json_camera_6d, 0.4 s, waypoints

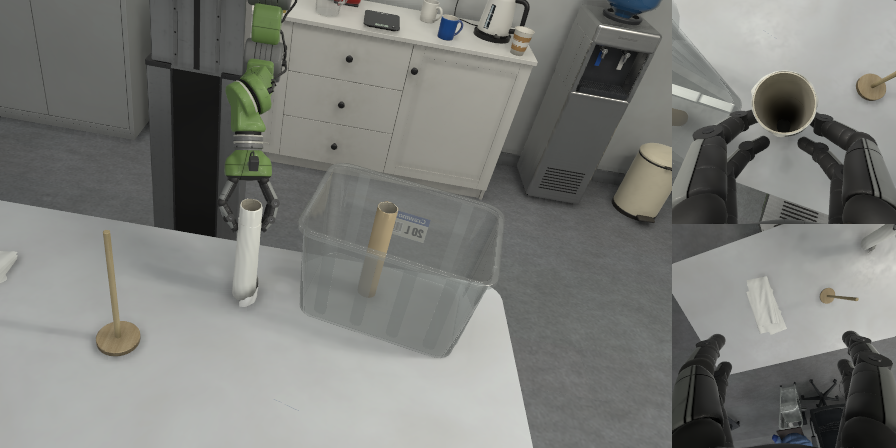R -567 -245 800, -15 78 60, 94 31 -17, 126, tips 18 -74 147, 18 74 147, -18 74 147, -18 -74 147. L -178 0 1170, -2 99 10, -97 1 -25, 41, tips 19 28 146, 18 -29 147, -18 -25 146, -18 25 146. Camera 908, 15 -78 -60
{"right": {"position": [-0.567, -0.245, 0.800], "rotation": [0.316, -0.537, 0.782, 0.936, 0.310, -0.166], "gripper": 0.126, "thumb": [0.018, -0.074, 0.147], "index": [0.018, 0.074, 0.147], "middle": [-0.018, 0.074, 0.147], "ring": [-0.018, -0.074, 0.147]}, "left": {"position": [-0.178, 0.000, 1.170], "rotation": [0.252, 0.103, -0.962, -0.968, 0.008, -0.253], "gripper": 0.041, "thumb": [0.019, 0.028, 0.146], "index": [0.018, -0.029, 0.147], "middle": [-0.018, -0.025, 0.146], "ring": [-0.018, 0.025, 0.146]}}

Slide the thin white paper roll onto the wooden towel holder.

{"right": {"position": [-0.566, -0.245, 0.800], "rotation": [0.316, -0.538, 0.782, 0.936, 0.310, -0.166], "gripper": 0.126, "thumb": [0.018, -0.074, 0.147], "index": [0.018, 0.074, 0.147], "middle": [-0.018, 0.074, 0.147], "ring": [-0.018, -0.074, 0.147]}, "left": {"position": [-0.176, -0.015, 1.158], "rotation": [0.252, 0.102, -0.962, -0.968, 0.008, -0.253], "gripper": 0.025, "thumb": [0.019, 0.025, 0.146], "index": [0.018, -0.024, 0.146], "middle": [-0.018, -0.023, 0.146], "ring": [-0.018, 0.024, 0.146]}}
